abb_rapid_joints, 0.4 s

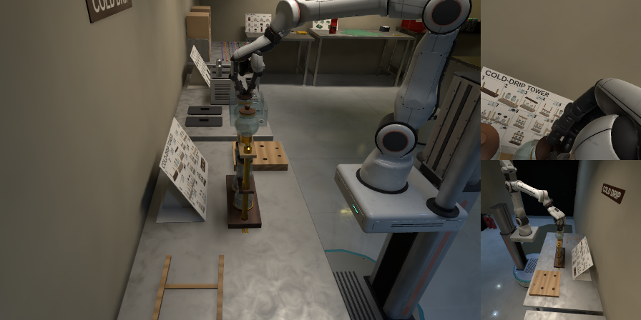R joints 32 -9 109 -3 50 -31, 528 -236 481, 0 0 -100, 94 -34 0, 6, tips 22 54 176, 34 81 178, 9 81 177, -15 61 80, -31 59 72. Torso joints 553. Base. Camera 622 829 840, -7 -85 -53, -100 6 3
MoveAbsJ [32.1,-8.9,109.5,-2.7,50.4,-30.7], vmax, fine, tool0;
g_MoveTo 5.9;
Set_thumb [21.6,53.6,176.2];
Set_index [33.9,80.7,177.8];
Set_middle [8.6,81.0,177.4];
Set_ring [-14.6,60.9,79.6];
Set_little [-31.3,59.4,72.4];
Set_torso [552.6];
Set_base [0.0,0.0,0.0];

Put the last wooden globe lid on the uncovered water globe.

MoveAbsJ [32.1,-9.0,110.8,-2.1,49.0,-30.6], vmax, fine, tool0;
g_MoveTo 0.0;
Set_thumb [22.6,66.9,171.9];
Set_index [32.0,73.0,175.0];
Set_middle [8.2,74.5,174.6];
Set_ring [-14.2,60.7,78.9];
Set_little [-30.6,59.4,72.4];
